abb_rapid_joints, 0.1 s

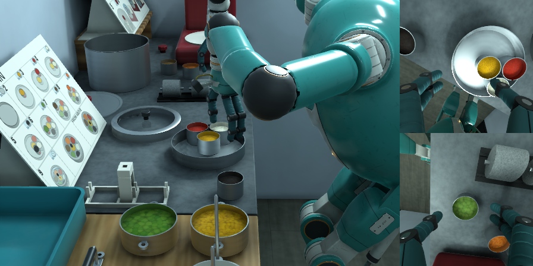R joints 113 97 -81 130 102 -82 45, 398 -286 893, 0 0 -100, 98 22 0, 88, tips 0 -53 145, 12 52 147, -12 52 147. L joints 96 82 -50 135 -77 96 19, 369 211 913, 1 0 -100, 51 -86 1, 88, tips 0 53 145, 12 -52 147, -12 -52 146. Torso joints 381. Base. Camera 327 1370 1463, 8 -89 -44, -100 -7 -3
T_ROB_R: MoveAbsJ [112.8,96.7,-80.8,129.7,101.9,-82.2,45.2], vmax, fine, tool0;
T_ROB_R: g_MoveTo 87.5;
T_ROB_R: Set_thumb [0.0,-53.0,145.2];
T_ROB_R: Set_index [11.5,51.6,146.8];
T_ROB_R: Set_middle [-11.5,51.6,146.8];
T_ROB_L: MoveAbsJ [95.7,81.7,-50.3,135.5,-77.4,95.8,19.0], vmax, fine, tool0;
T_ROB_L: g_MoveTo 87.6;
T_ROB_L: Set_thumb [0.0,52.9,145.3];
T_ROB_L: Set_index [11.5,-51.9,146.7];
T_ROB_L: Set_middle [-11.5,-51.6,146.5];
Set_torso [380.8];
Set_base [0.0,0.0,0.0];

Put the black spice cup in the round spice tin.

T_ROB_R: MoveAbsJ [112.6,96.5,-80.9,129.7,101.7,-82.1,45.3], vmax, fine, tool0;
T_ROB_R: g_MoveTo 87.9;
T_ROB_R: Set_thumb [0.0,-53.1,145.2];
T_ROB_R: Set_index [11.5,51.8,146.8];
T_ROB_R: Set_middle [-11.5,51.8,146.8];
T_ROB_L: MoveAbsJ [91.1,93.5,-48.6,136.3,-75.4,91.6,3.1], vmax, fine, tool0;
T_ROB_L: g_MoveTo 88.5;
T_ROB_L: Set_thumb [0.0,53.2,145.2];
T_ROB_L: Set_index [11.5,-52.4,146.7];
T_ROB_L: Set_middle [-11.5,-52.0,146.5];
Set_torso [381.8];
Set_base [-0.2,-0.2,0.0];
